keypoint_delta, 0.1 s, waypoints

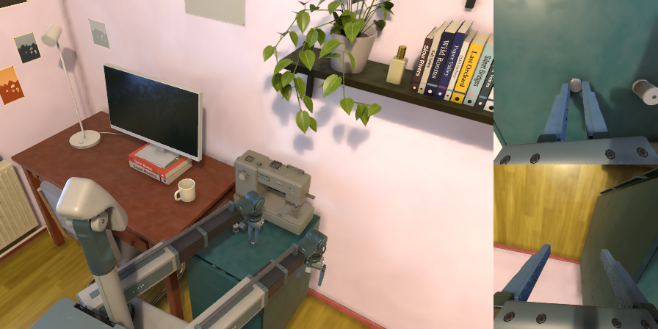R 267 1342 990, 0 100 0, -90 0 44, 80. L 43 1342 1199, 0 100 0, -83 0 56, 19. Camera 1361, 1 61 79, 100 -1 0

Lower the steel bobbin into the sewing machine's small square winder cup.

R499500500501500499501500499 L499500500507500496494500505
